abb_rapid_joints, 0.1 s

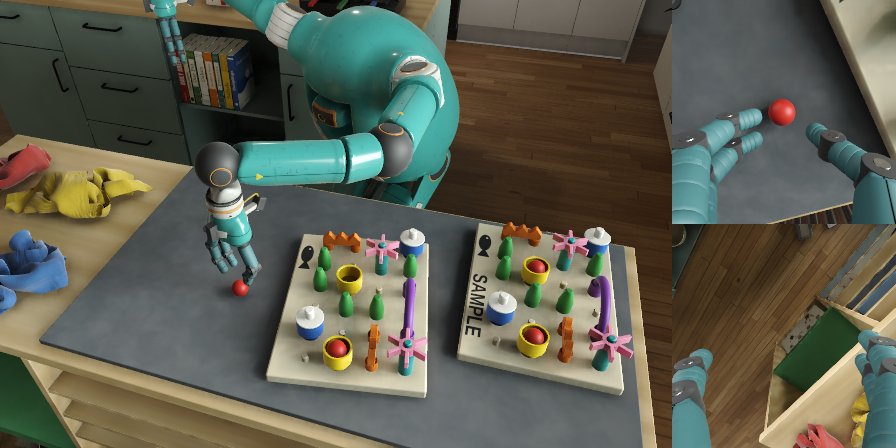R joints 141 111 -81 117 119 -111 -30, 364 -377 1057, 0 1 -100, 32 95 1, 126, tips 0 -75 146, 12 74 147, -12 74 147. L joints 113 62 -68 61 93 -100 -60, 641 304 928, -1 -1 -100, -9 100 -1, 39, tips 0 29 145, 12 -28 147, -12 -27 147. Torso joints 370. Base. Camera 983 977 1661, -50 -57 -65, -75 67 -2
T_ROB_R: MoveAbsJ [141.4,110.6,-81.0,116.6,118.8,-110.6,-30.3], vmax, fine, tool0;
T_ROB_R: g_MoveTo 126.1;
T_ROB_R: Set_thumb [0.0,-74.9,145.6];
T_ROB_R: Set_index [11.5,73.6,146.7];
T_ROB_R: Set_middle [-11.5,73.6,146.7];
T_ROB_L: MoveAbsJ [112.9,62.3,-67.5,61.2,92.9,-99.8,-59.9], vmax, fine, tool0;
T_ROB_L: g_MoveTo 38.8;
T_ROB_L: Set_thumb [0.0,28.5,145.4];
T_ROB_L: Set_index [11.5,-27.6,146.8];
T_ROB_L: Set_middle [-11.5,-27.2,147.0];
Set_torso [369.8];
Set_base [0.0,0.0,0.0];

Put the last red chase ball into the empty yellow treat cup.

T_ROB_R: MoveAbsJ [141.3,110.7,-81.1,116.7,118.8,-110.4,-30.3], vmax, fine, tool0;
T_ROB_L: MoveAbsJ [111.5,62.6,-69.4,62.9,93.6,-96.9,-59.6], vmax, fine, tool0;
T_ROB_L: g_MoveTo 39.2;
T_ROB_L: Set_thumb [0.0,28.9,145.6];
T_ROB_L: Set_index [11.5,-28.0,146.9];
T_ROB_L: Set_middle [-11.5,-27.1,147.1];
Set_torso [370.7];
